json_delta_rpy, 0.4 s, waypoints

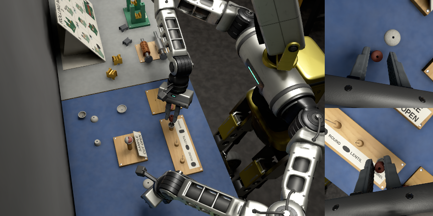R 361 -50 96, 22 26 -94, 76 -65 0, 18. L 499 178 56, 21 -36 -91, -87 -50 0, 31. Base. Camera 587 595 1119, -17 -55 -82, -96 29 0

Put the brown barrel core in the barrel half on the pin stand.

{"right": {"position": {"x": 0.6, "y": -1.3, "z": -4.5}, "rotation": {"roll": -0.1, "pitch": 0.0, "yaw": 0.4}, "grip": 0.16}, "left": {"position": {"x": 0.0, "y": 0.3, "z": -0.2}, "rotation": {"roll": 0.1, "pitch": -0.1, "yaw": -0.3}}, "base": {"forward": 0.2, "left": 0.0, "turn_left": 0.0}}
